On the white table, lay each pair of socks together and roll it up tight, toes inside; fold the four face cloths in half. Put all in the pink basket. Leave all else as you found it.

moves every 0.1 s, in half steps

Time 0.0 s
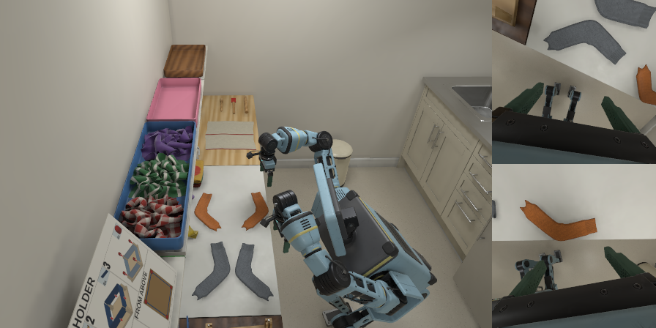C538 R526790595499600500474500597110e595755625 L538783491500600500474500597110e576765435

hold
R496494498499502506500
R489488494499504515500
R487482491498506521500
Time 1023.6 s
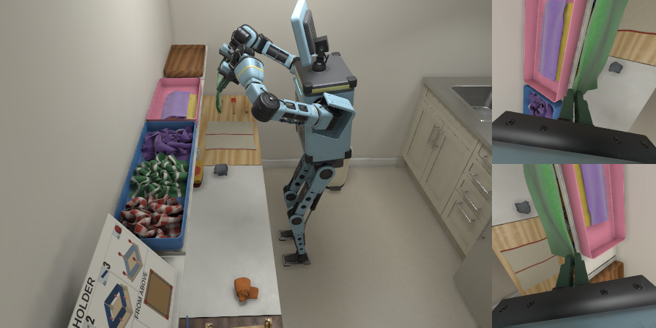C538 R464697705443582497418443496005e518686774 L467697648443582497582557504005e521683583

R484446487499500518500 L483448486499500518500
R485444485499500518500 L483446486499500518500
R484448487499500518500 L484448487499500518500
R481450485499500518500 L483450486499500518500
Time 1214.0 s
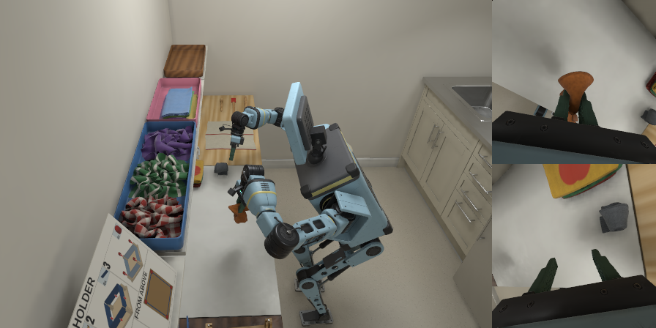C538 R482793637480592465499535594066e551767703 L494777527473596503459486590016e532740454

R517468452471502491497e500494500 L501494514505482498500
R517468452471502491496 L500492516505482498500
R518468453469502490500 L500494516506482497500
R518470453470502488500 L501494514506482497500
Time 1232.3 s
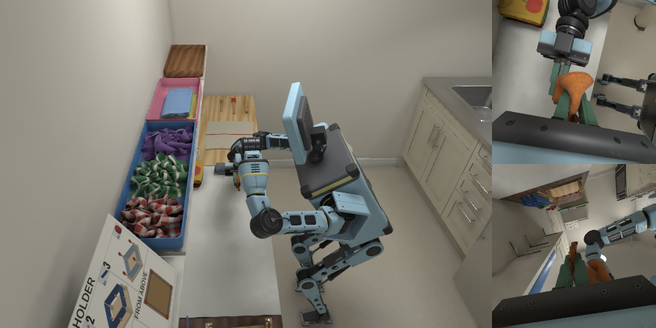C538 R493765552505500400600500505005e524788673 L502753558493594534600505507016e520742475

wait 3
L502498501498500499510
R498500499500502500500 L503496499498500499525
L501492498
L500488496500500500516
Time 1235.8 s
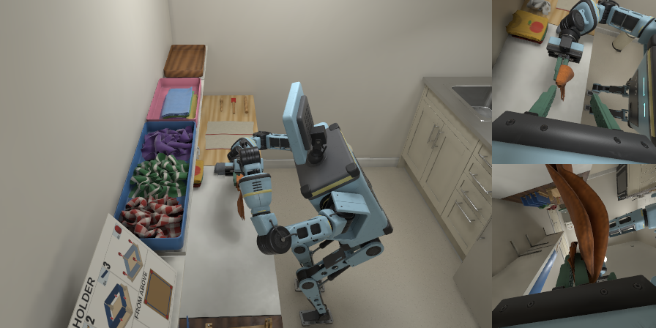C538 R493765552504500400600500504005e524788673 L503740543498582557600499504065e527746459

hold
hold
hold
hold
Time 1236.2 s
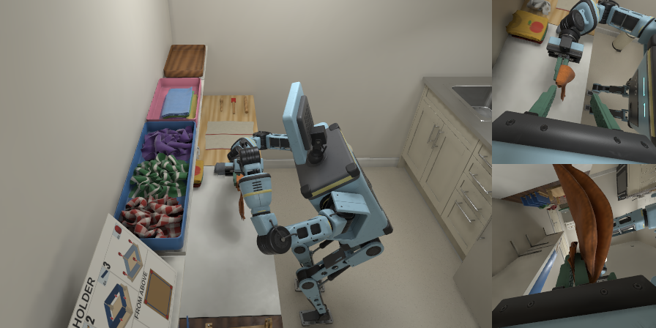C538 R493765552504500400600500504005e524788673 L503740543498582557600499504065e527746459

hold
hold
hold
hold
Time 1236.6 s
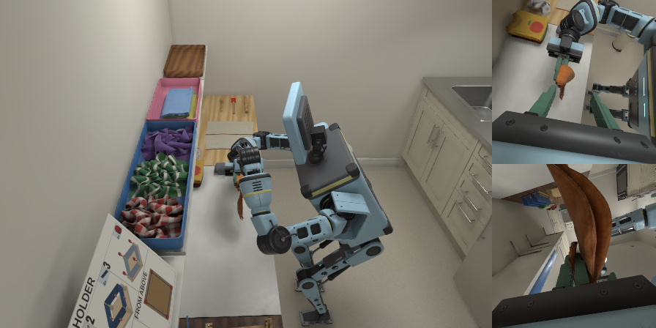C538 R493765552504500400600500504005e524788673 L503740543498582557600499504065e527746459

hold
hold
hold
hold
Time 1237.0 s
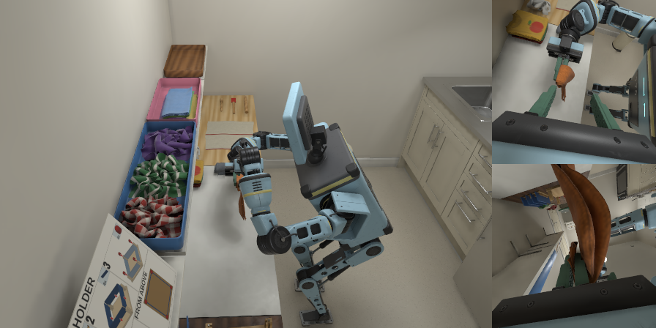C538 R493765552504500400600500504005e524788673 L503740543498582557600499504065e527746459

hold
hold
hold
hold
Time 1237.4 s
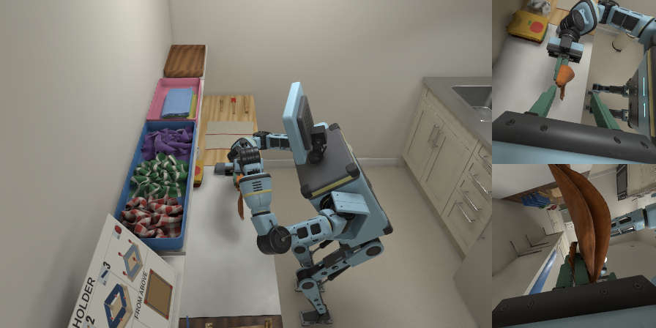C538 R493765552504500400600500504005e524788673 L503740543498582557600499504065e527746459

hold
hold
hold
hold
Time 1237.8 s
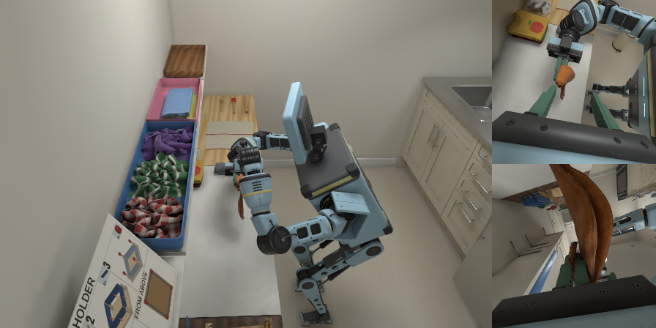C538 R493765552504500400600500504005e524788673 L503740543498582557600499504065e527746459

hold
hold
hold
hold
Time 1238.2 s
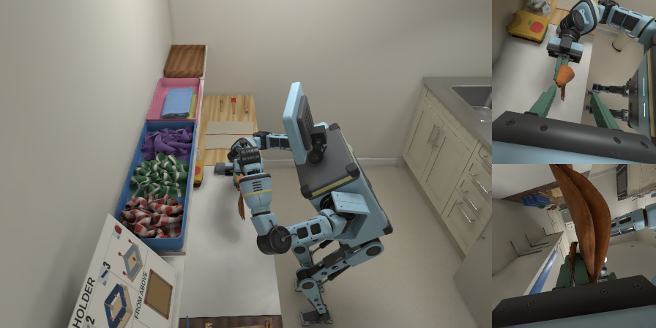C538 R493765552504500400600500504005e524788673 L503740543498582557600499504065e527746459

hold
hold
R501496503 L498504490502500501500
R501492507 L499508481506500501497
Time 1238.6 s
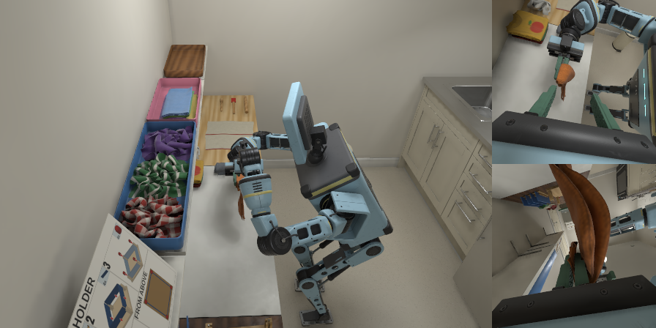C538 R493764552504500400600500504005e524788673 L503740542498582558600500504065e527747458

R500486509 L498510470509500500500
R500482509500498500500 L498512465509500500500
R500480509 L497514462509498500500
R498480508 L497514462509500500500
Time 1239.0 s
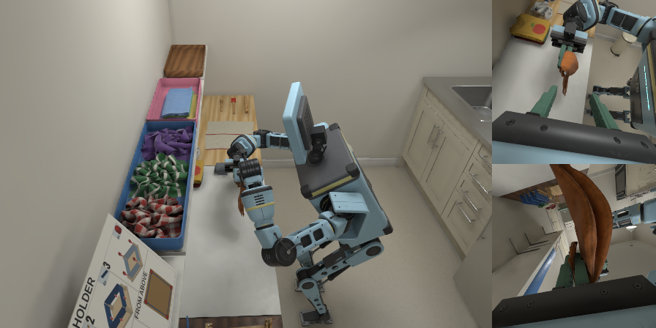C538 R492760554505500400600500505005e524786674 L503743534497578563600500505062e531753451

R499480506 L498516465509500500500
R501478507 L497518467511500501500
R501478507 L498524474511500501500
R499480506 L496530482512500499500
